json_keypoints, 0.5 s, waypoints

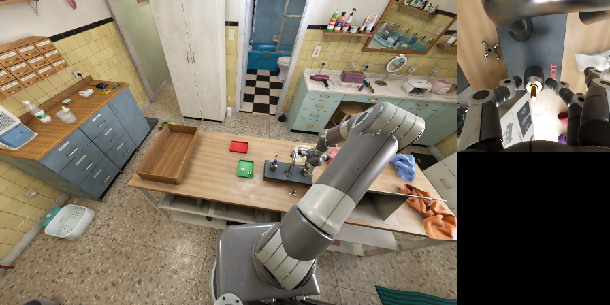R 512 -370 116, 0 0 -100, 93 -36 0, 47, tips 0 -36 176, 30 103 173, 0 34 178, -30 103 172. Base. Camera 17 151 924, 63 -4 -77, -7 -100 0
{"arm": {"points": [511.7, -370.0, 236.2, 480.5, -357.9, 116.1, 543.0, -382.2, 116.2], "thumb": [0.0, -36.0, 175.7], "index": [30.3, 103.3, 172.5], "middle": [0.0, 34.3, 178.2], "ring": [-30.3, 102.9, 172.4]}, "base": [0.0, 0.0, 0.000]}

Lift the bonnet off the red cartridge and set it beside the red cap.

{"arm": {"points": [511.8, -369.7, 237.0, 504.4, -335.6, 117.0, 519.3, -403.8, 117.0], "thumb": [0.0, -37.2, 175.7], "index": [30.3, 123.5, 158.1], "middle": [0.0, 35.6, 178.4], "ring": [-30.3, 123.9, 157.3]}, "base": [0.1, 0.0, 0.000]}
